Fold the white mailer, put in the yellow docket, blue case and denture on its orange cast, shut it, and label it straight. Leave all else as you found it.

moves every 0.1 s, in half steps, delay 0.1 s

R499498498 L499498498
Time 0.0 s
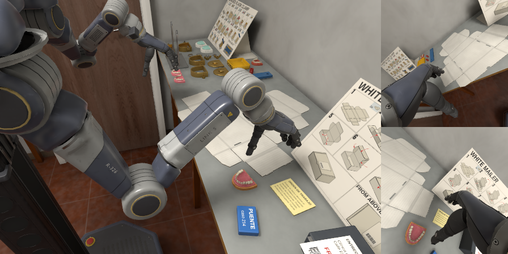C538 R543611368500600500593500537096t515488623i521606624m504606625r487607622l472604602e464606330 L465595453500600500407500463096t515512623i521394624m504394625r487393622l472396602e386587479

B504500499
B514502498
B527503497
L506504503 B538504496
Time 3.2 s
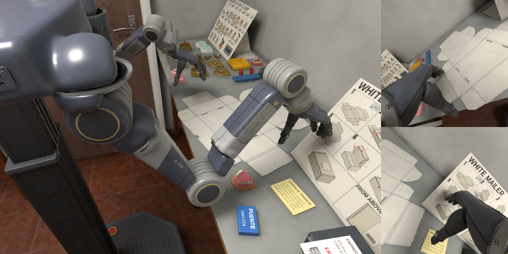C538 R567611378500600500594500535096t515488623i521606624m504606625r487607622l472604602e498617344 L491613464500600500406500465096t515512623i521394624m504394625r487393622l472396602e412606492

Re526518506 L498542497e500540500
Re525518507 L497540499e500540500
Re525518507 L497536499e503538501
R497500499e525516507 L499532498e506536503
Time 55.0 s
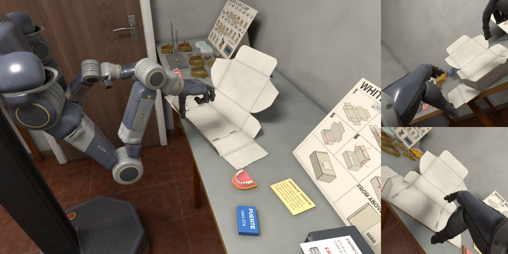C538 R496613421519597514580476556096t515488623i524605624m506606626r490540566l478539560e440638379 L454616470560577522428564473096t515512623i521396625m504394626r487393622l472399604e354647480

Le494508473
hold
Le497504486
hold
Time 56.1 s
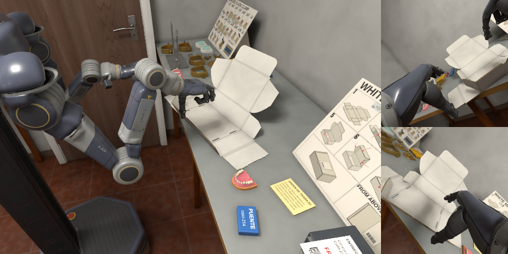C538 R496613421520597514580476555096t515488623i524605624m506606626r490540566l478539560e440638379 L454616470561576523429565472096t515512623i521396625m504394626r487394622l472399604e353648475

R479520487506506487500t500516501 L492530491491464468500t500488501i500511501m500511500r500512500l500505503
R478518485507506489500t500511500i500490500m500489500 L493532488492464470500t500489500i500510500m500511500r500512500l500508503
R481522490507504489500t500510500i500490500m500489500 L499542494492468470500t500491499i500509499m500511499r500512500l500510503
R482522492506504487500t500513500i500489500m500489500 L503552498494472473500t500491500i500509500m500511500r500510500l500506501
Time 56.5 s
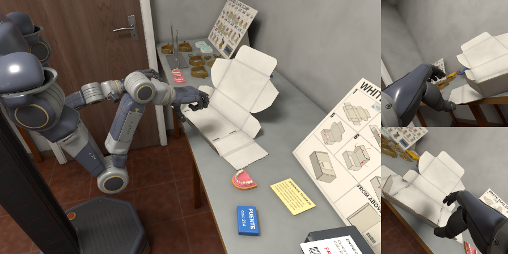C538 R492618418529594518579466550070t515506625i524591626m506592626r490540566l478539560e428644376 L453623469569564535455575451074t515497625i521409626m504407625r487408622l473410609e338648452

R483522494507504489500t500513500i500490500m500488500 L506556503497482483500t500490500i500503500m500503500r500505500l499500499
R485522495507504492500i500490500m500488500 L508554507t500497500i500502500m500502500r500502500
R490522494503504494500t500502500i500494500m500493500 L505534504t500492500i500504500m500503500r500501500l499497498
R495520499501502495500t500502500i500494500m500494500 Lt501480497i500512499m500508499
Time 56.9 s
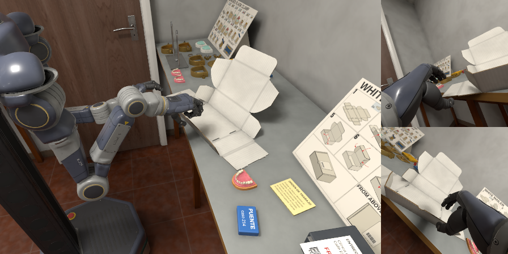C538 R490623417536591522578458546042t515520625i524577626m506577626r490540566l478539560e412649372 L455635470571557541469578446059t516488625i521416626m504414625r487415622l473417611e336647450

R499518503t500503499i500497499m500497499r500500499 L498500501t500502500i500500499m500502500
R504518502502500499500t500513497i499493498m500493498r500500497l501500498 Li500496500
R506518503t499500500i500499500m500499500r500499500l501500500
R505516504r500500501
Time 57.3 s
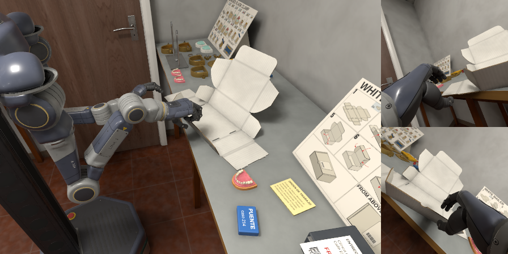C538 R491628418538590522578456545028t515527623i523570625m506570624r490540565l479539558e404649371 L456635470571557541468578446056t515488625i521417626m504417625r487416622l473417611e336647450

R505514504t500494501l500500501
R505516504
R505516504
R505514504
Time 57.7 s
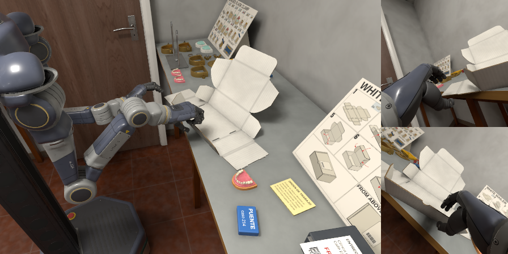C538 R492631418538590522578456545035t515522624i524573626m506572625r490540566l479539560e403649370 L456635470571557541468578446058t515489625i521417626m504417625r487416622l473417611e336647450

R505514504
R505516504
R505516504
R504514502t500504500i500495500m500496500
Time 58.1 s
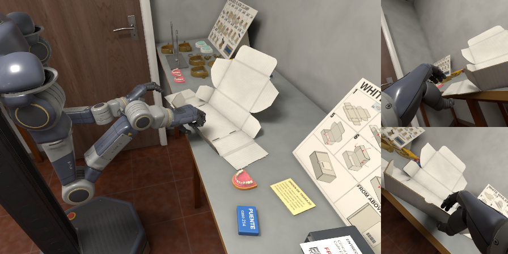C538 R494634419538590523578456545035t515522624i524573626m506572625r490540566l479539560e401649370 L456635470571557541468578446058t515489625i521417626m504417625r487416622l473417611e336647450

R501508502t500505500i500494500m500495500
Ri500494500m500495500
Rt500504500i500494500m500495500
Rt500503500i500494500m500495500
